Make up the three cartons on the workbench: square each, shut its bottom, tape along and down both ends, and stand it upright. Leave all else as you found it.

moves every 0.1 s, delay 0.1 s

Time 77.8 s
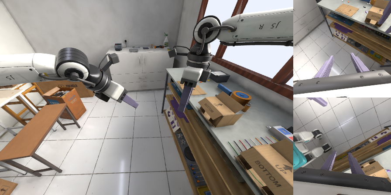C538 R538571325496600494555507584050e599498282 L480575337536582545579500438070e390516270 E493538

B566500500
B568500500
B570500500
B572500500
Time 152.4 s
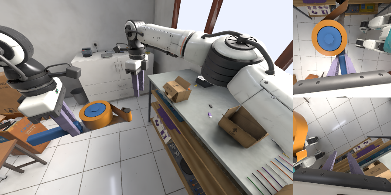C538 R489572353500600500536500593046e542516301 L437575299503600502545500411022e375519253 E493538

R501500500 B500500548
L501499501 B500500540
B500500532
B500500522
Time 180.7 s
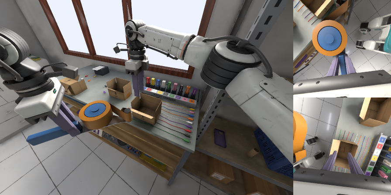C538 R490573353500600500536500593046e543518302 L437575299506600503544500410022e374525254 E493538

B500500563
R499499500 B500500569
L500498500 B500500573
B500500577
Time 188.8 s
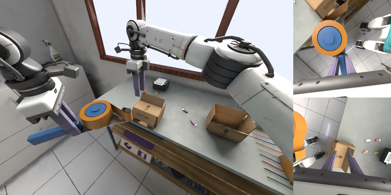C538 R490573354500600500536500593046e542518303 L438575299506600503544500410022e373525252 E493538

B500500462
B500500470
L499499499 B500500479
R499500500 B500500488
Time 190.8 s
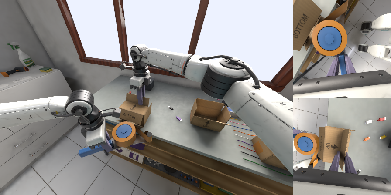C538 R492591355500600500538500593018e548528305 L457612302506600502535500406022e385540269 E493538

hold
R500501500500500500496 L500498500
hold
R500501501501500500497
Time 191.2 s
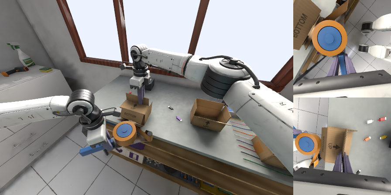C538 R492592355500600499538501593005e548528305 L457612303507600503535500406022e385540270 E493538

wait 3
R500501500500500500500
hold
hold
R500503501 L493499507
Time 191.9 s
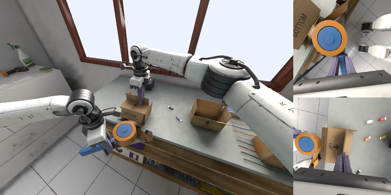C538 R492592355500600500538500593002e548528305 L457612303507600502535500406022e385540270 E493538

R500505501 L485499513501499500500
R499505501 L482499516
R497505502 L482499516500499499500
R496505502 L482499517500498499500
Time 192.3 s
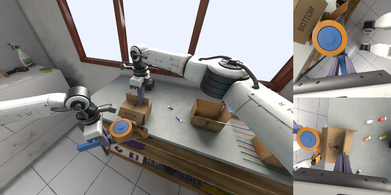C538 R491592355500600500538500593002e547528305 L451612308506600503536500407022e383540268 E493538

R496506502 L482499516
L484498514502496500500
L486498511502492499500
L489497507501489499500
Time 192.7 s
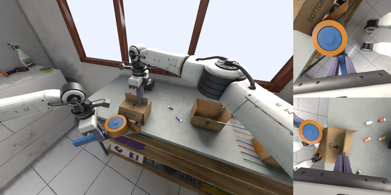C537 R490592356500600500538500592002e545528305 L444612314506600503540500408022e381540266 E493538

L490497503500487499500
L486498502501487499500
L480499502501488499500
L478498502501488499500
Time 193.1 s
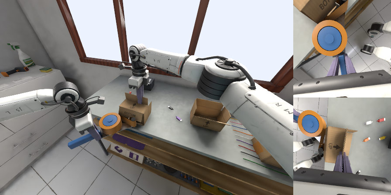C538 R490592356500600500538500592002e545528305 L438611315505600504554500416022e379540263 E493538

L478498502501488499500
L478498503501488499500
L481499503501488499500e494495491
L494499507501489500500e500496499
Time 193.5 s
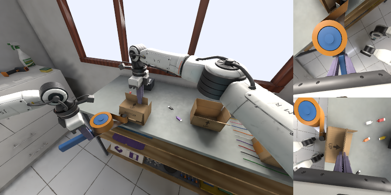C537 R490592356500600500538500592002e545528305 L428611315505600504566500425022e375540257 E493538

L506499511501491500500
L508499509501494500500
L505499505
L506499503501500500500
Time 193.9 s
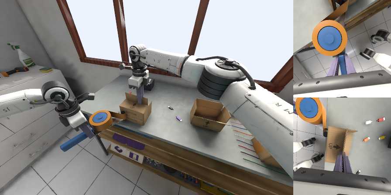C538 R490592356500600500539500592002e545528305 L429611317505600505572500431022e375539258 E493538

L511499503501503500500
L513499503501504499500
L512498504501505499500
L503498513501510499500
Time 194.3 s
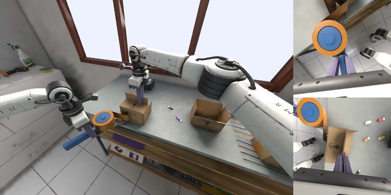C538 R490592356500600500539500592002e545528305 L432612317505600504568500426022e377539260 E493538

L494499522501514500500
L489499527502516500500
L490499528502517500500
L492499529501517499500
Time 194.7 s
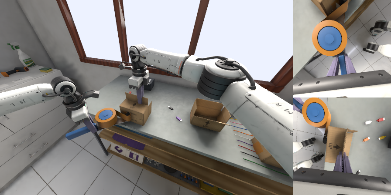C538 R490592356500600500539500592002e545528305 L429611326506600503549500413022e380540264 E493538

L494499528501517499500
L496499529502517500500
L498499526502516500500
L500499518502510499500
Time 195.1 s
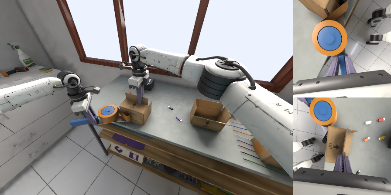C538 R491592356500600500539500592002e545528305 L426611338506600501523499403022e386540271 E493538

L502499507
L495498494
L484498485501497499500
L471499484500492499500
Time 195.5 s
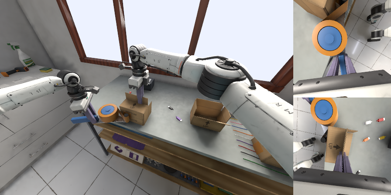C538 R490592356500600500539500592002e545528305 L425611339507600502517501401022e386541271 E493538

L466499489500487499500
L466499494500485499500
L471499498500485499500
L485499506500488500500e500496501
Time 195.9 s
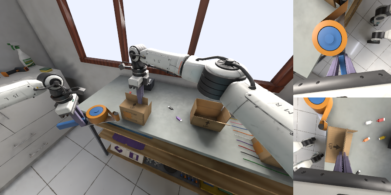C538 R490592356500600500539500592002e545528305 L410611334507600503536501407022e379541263 E493538

L500499514500493500500
L511499520501496500500
L514499521501497499500
L515499523501497499500
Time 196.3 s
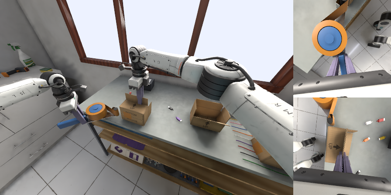C538 R490593356500600500538500592002e545528305 L410612340506600503546500411022e381541266 E493538

L514499521501497499500
L509499513
hold
hold
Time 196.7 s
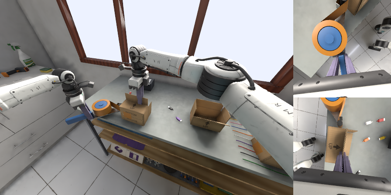C538 R490592356500600500538500592002e545528305 L415612347506600503549500413022e388541273 E493538

hold
L505499500
L510499499
L512499498
